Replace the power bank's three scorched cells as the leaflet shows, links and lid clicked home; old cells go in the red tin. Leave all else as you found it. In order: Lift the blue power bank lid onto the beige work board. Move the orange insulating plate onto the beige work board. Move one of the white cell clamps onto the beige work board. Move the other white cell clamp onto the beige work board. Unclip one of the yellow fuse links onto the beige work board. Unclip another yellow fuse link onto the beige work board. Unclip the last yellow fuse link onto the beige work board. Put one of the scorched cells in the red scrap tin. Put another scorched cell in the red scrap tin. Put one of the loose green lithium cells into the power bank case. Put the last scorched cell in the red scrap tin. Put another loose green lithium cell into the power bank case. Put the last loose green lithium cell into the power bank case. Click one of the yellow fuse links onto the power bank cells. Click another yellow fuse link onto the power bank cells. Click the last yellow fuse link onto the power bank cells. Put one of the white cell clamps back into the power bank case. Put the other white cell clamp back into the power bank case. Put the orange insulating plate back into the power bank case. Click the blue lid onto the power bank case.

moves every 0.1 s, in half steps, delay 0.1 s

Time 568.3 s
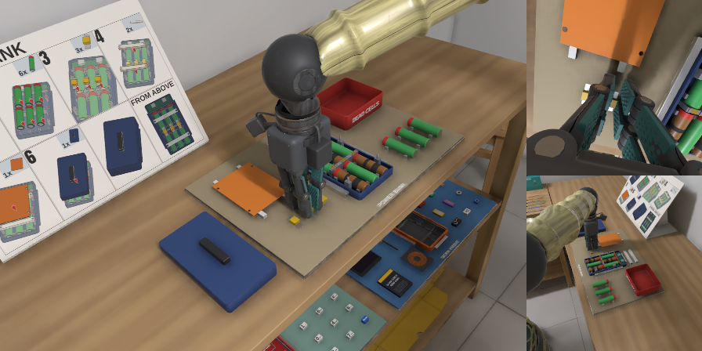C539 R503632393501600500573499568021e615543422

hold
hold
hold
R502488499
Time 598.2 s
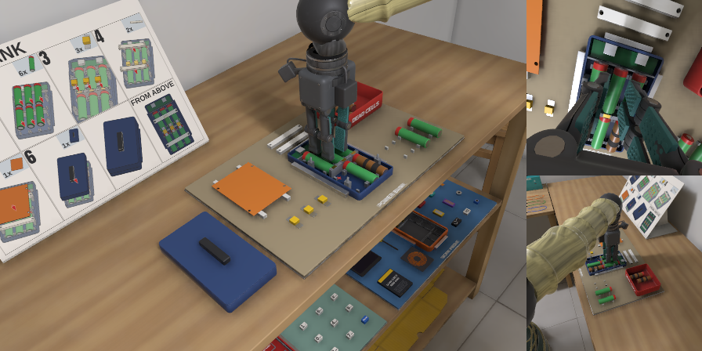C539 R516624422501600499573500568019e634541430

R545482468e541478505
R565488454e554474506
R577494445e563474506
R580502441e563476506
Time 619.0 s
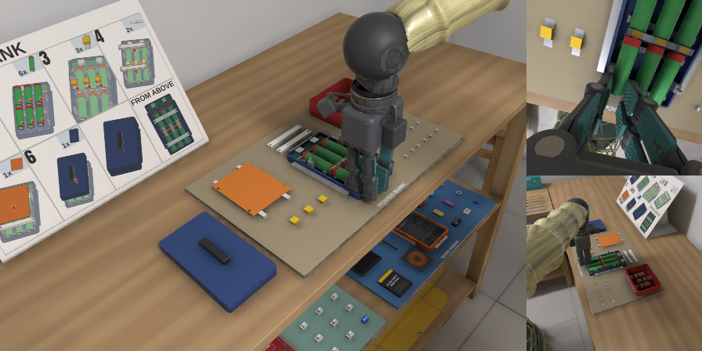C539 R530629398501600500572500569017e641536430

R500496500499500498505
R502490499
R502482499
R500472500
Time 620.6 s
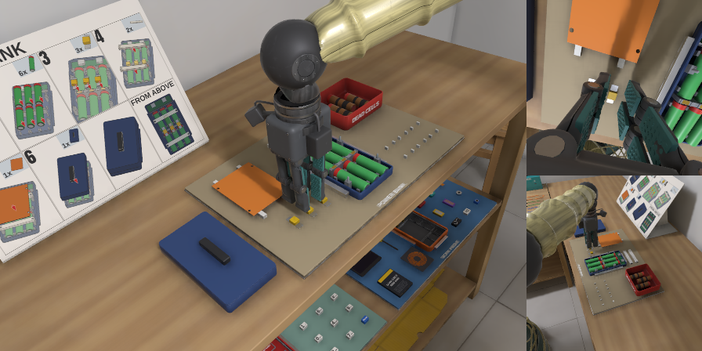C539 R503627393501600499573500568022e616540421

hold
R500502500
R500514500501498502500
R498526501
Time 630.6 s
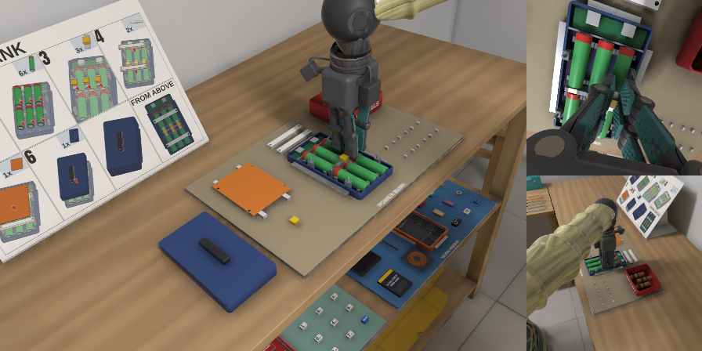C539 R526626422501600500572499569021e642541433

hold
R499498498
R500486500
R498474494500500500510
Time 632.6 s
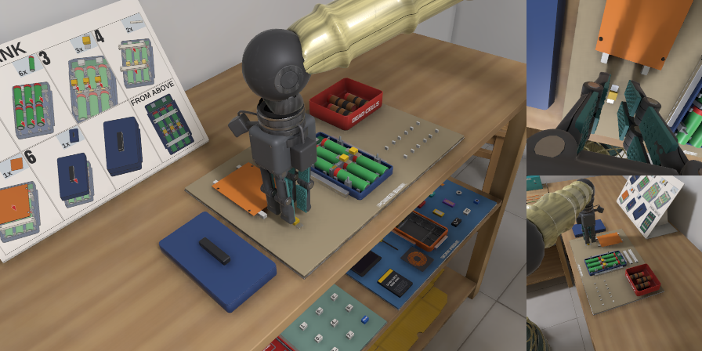C539 R498626387501600500573500569022e610540417

R498514501
R498526501500498500500
R498526501
R501516502
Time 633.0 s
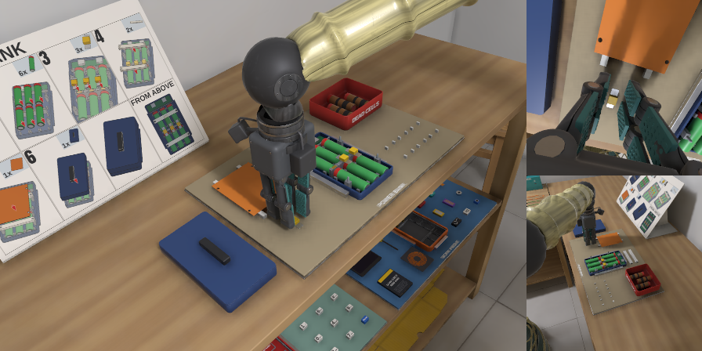C539 R497631387501600500572500569022e609542417

hold
hold
R500500500500500500478
hold
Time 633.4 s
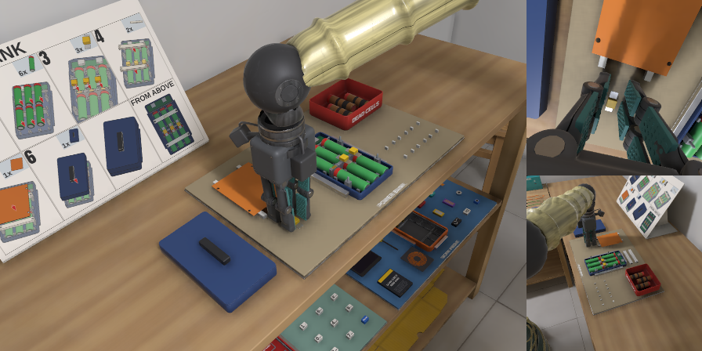C539 R497631387501600500572500569016e609542418

hold
hold
hold
hold
R500490500e501502502
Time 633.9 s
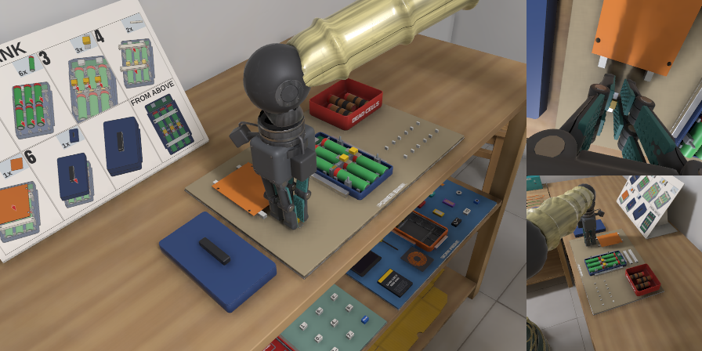C539 R497631387501600500572500569011e609542418

R501480502
R511472515
R522466532
R540468555e552488526
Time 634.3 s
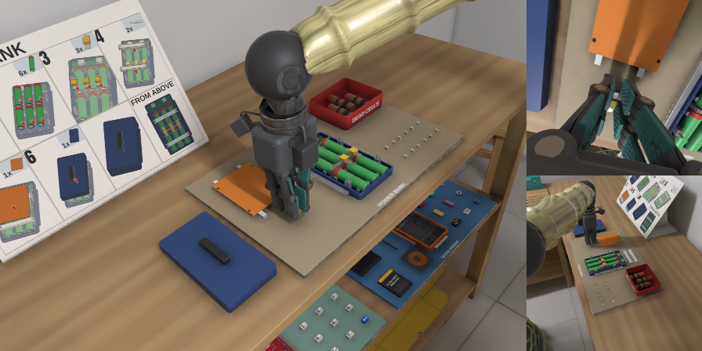C539 R500626391501600500572500569011e613539419

R555476575e565496536
R558488582e569500536
R554494579e563502532
R543500562e549504525
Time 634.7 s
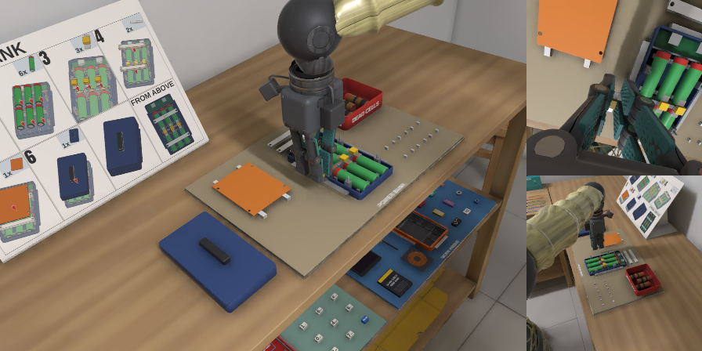C539 R513622409500600500572500569011e628539427

R531504543e533504517
R515504520
hold
R499500498
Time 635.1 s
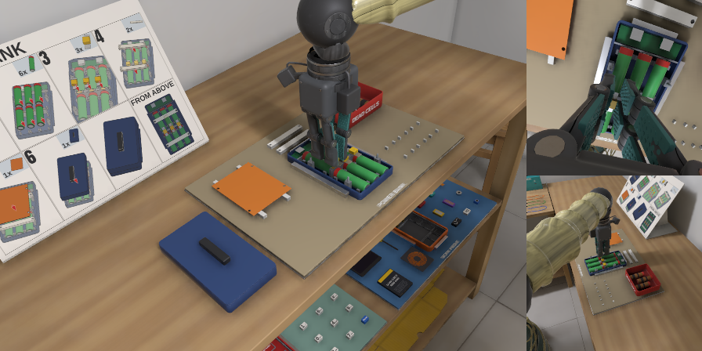C539 R516623413501600500572500569011e632540429

hold
hold
R500508500
R500516500
R498518501
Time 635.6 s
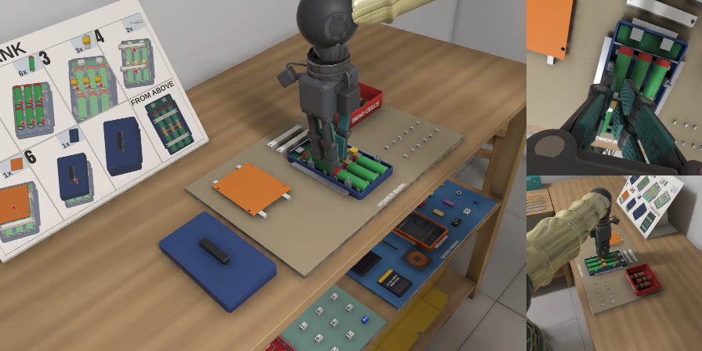C539 R516625413501600500572500569011e632540429

R497516499
R499516498
R502520499
R500520500
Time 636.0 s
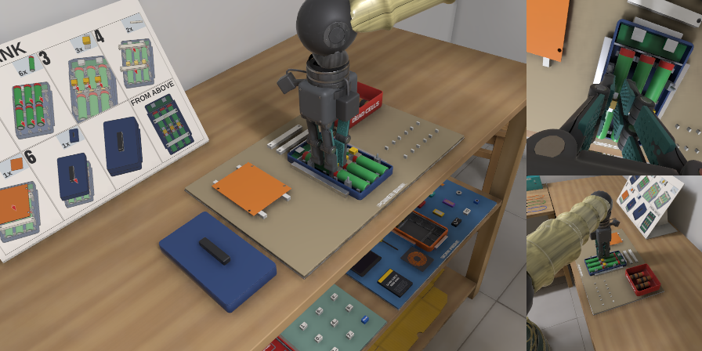C539 R516626413501600500572499569011e632541429

R499520498
hold
hold
R500510500e502508504
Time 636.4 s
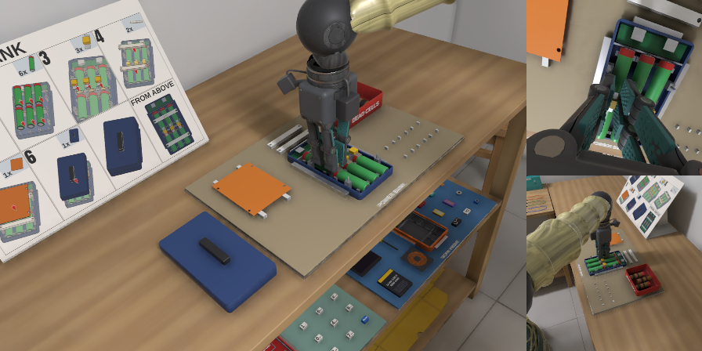C539 R516626413501600500572499569011e631541429

R500502500500500500510e503504503
R499500498500500500504e503502501
hold
hold
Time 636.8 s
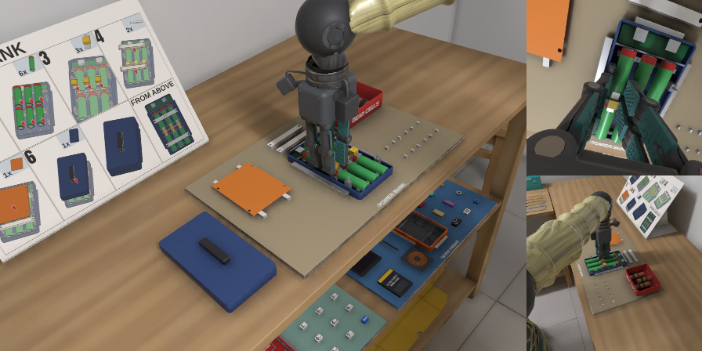C539 R516626413501600500572499569015e631541429

R500496500
R500486500
R497476503500500500540
R487478521500502500540
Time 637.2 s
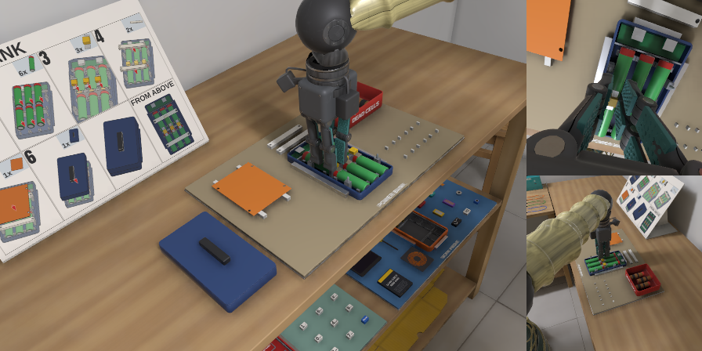C539 R515623414501600500572499569020e632540428

R472486542500502500540e482512499
R459496562500500500540e470526500
R451502574500500500540e462530496
R447506576503500501528e454532493
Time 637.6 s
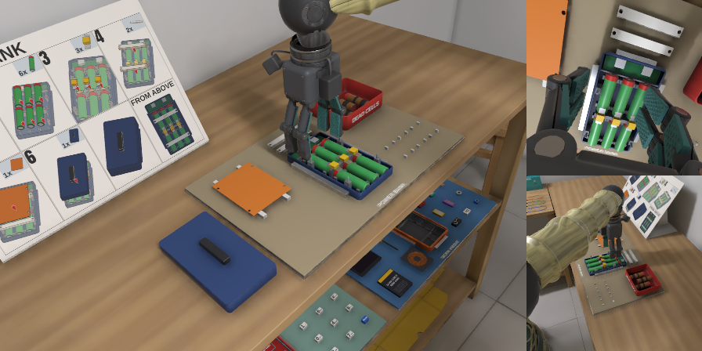C539 R506622428501600499573500569092e626544428

R447508576503500501500e452534489
R452516572e452538489
R458522565e457538490
R469526545503502501500
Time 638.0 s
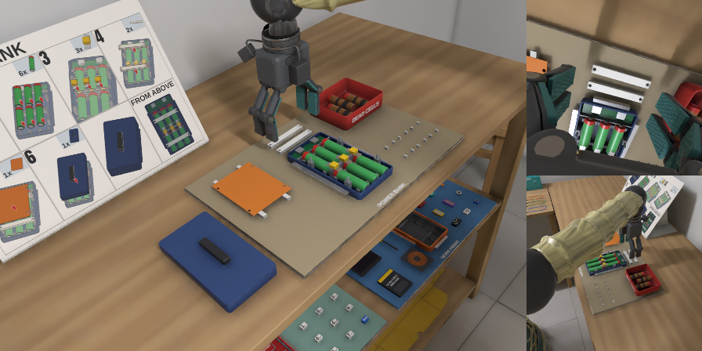C539 R496626443501600499573500569098e615552426

R482526525
R494518511
hold
hold
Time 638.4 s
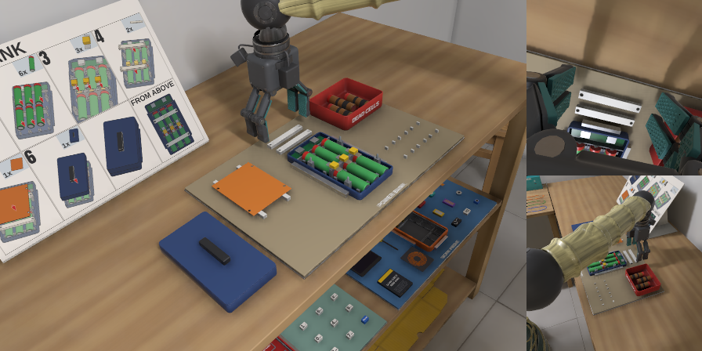C539 R495629445501600500573499568098e612555425

hold
hold
R499514498
R499526498
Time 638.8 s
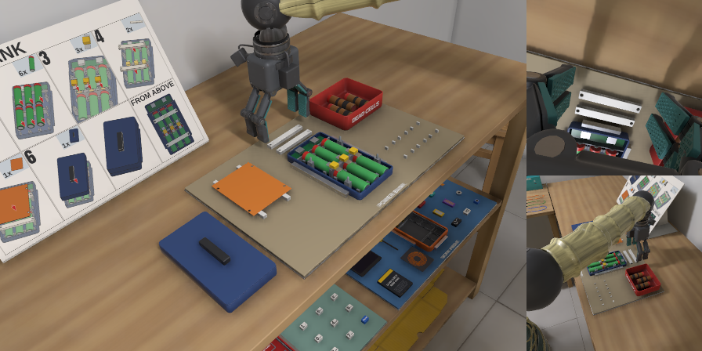C539 R495630445501600500573499568098e612556425

R499526498
R500516500
hold
hold
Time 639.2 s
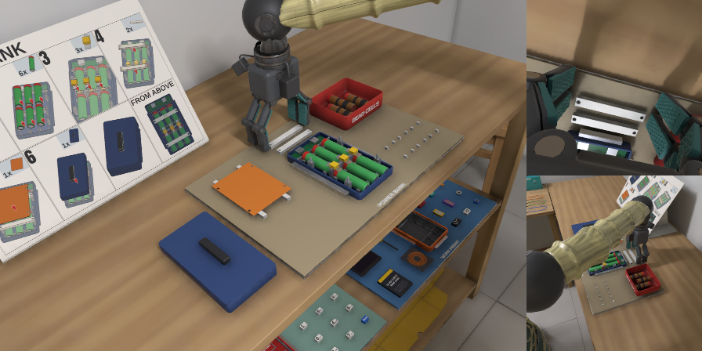C539 R495634445501600500573499568098e612557426

R500500500500500500485
hold
hold
hold
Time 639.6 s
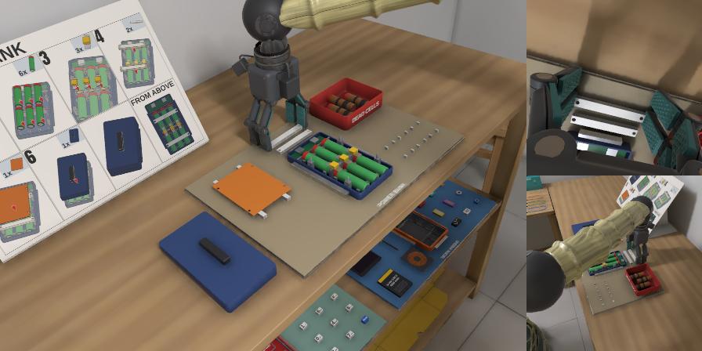C539 R495634445501600500573499568086e612557426

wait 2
R500490500
R501480497e505498502
R509470490
R519466479
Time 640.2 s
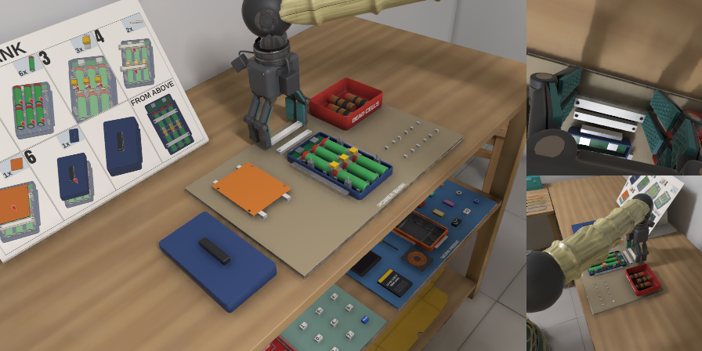C539 R496629444501600500573499568086e613556426

R538466461
R554472443498498501500e556458516
R561484438497498499500e561466518
R556494442e551474514
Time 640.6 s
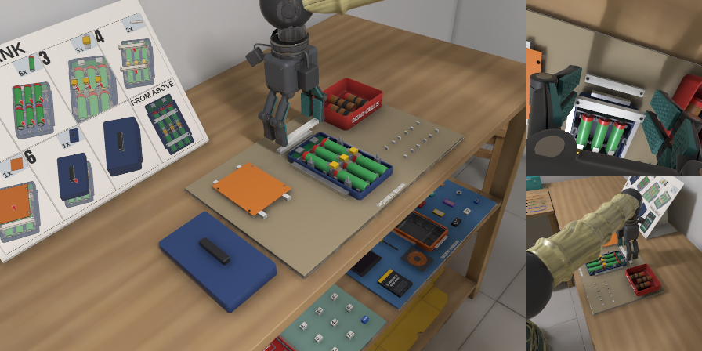C539 R506624433500600501572499569086e624547428

R544502454e536482509
R530506468e525492507
R515504483
R504502494
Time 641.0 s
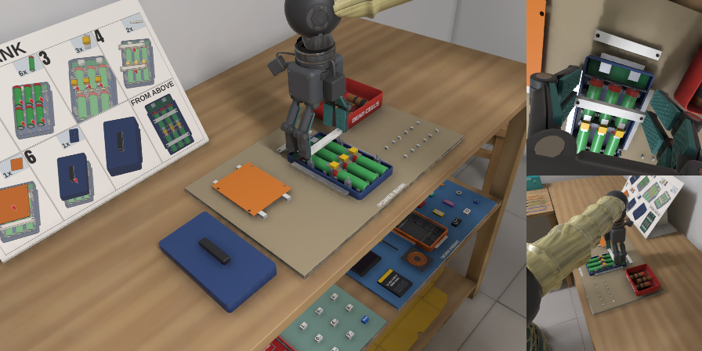C539 R513625426501600500572499569086e630544430

hold
hold
R500504500
R500508500
R500512500
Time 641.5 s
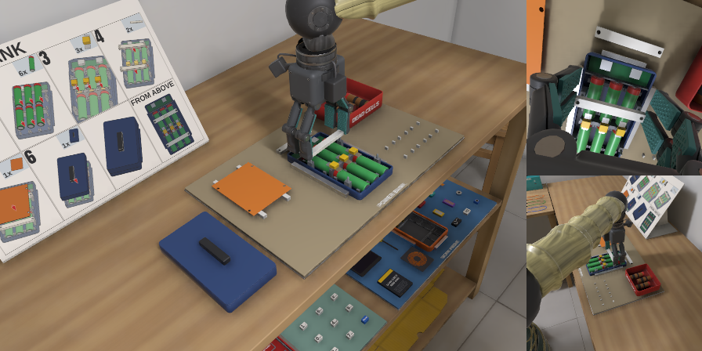C539 R513626426501600500572499569086e630544430

R500512500
R500512500
R500510500
R500506500
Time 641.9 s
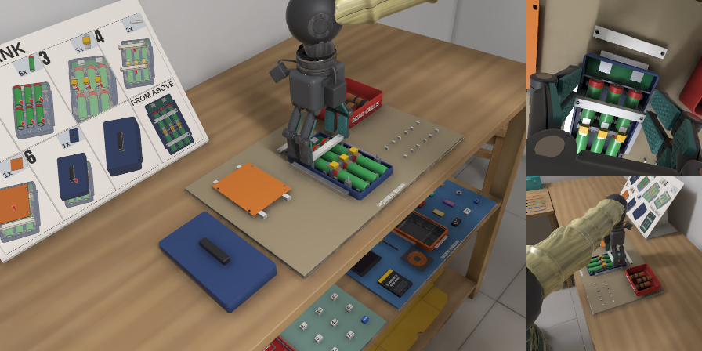C539 R513628426501600500572500569086e630545430

hold
hold
R500500500500500500500
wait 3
R500500500500500500512
hold
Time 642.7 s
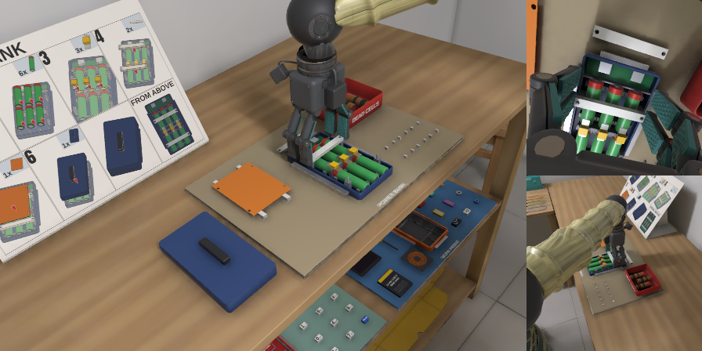C539 R513628426501600499573500569087e630545430

hold
hold
R499496498
R499486498
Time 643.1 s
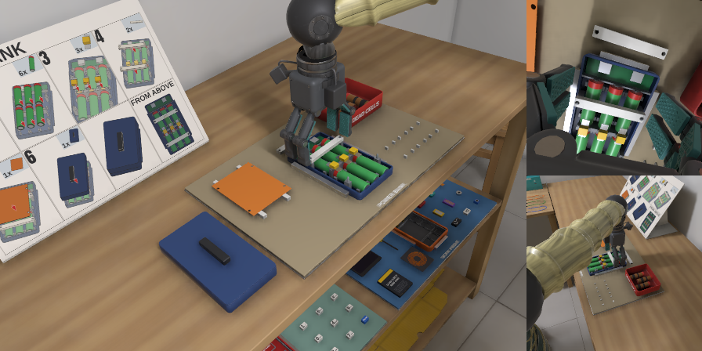C539 R513628426501600499573500569098e630545430

R492482508
R476486525
R459494543e466518492
R449502554e453532491
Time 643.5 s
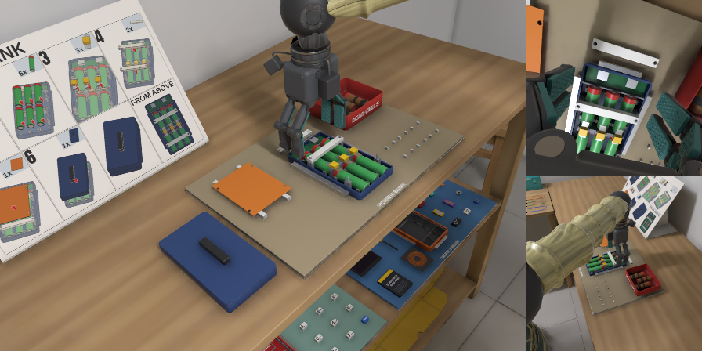C539 R508625431501600499572500569098e626546429

R450510553e452532489
R462518539503502501500e461526490
R478518524e478518494
hold
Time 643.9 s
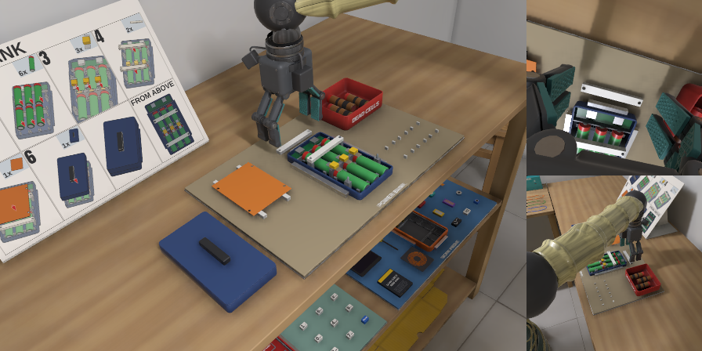C539 R500629440501600499573500568098e617552427

R499500503
hold
hold
R497516499
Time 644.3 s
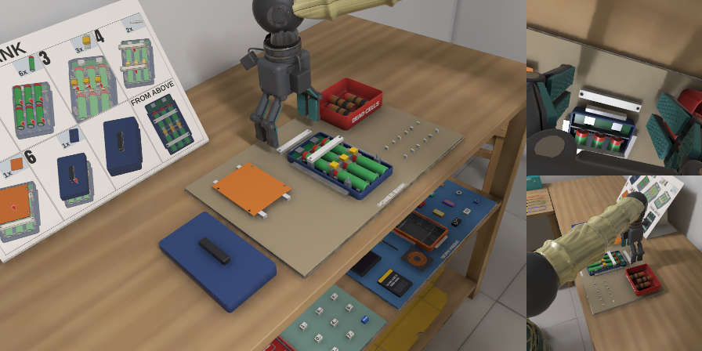C539 R500629440501600500573500568098e617552427

R497528499500498500500
R498526501
R500516500
hold
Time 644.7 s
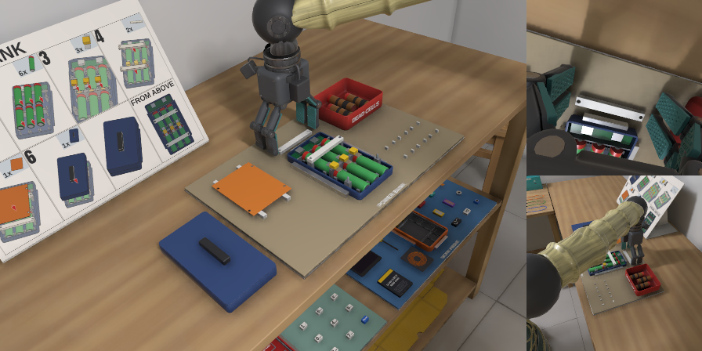C539 R499633440501600500573500569098e617554427

hold
R500500500500500500485
hold
hold
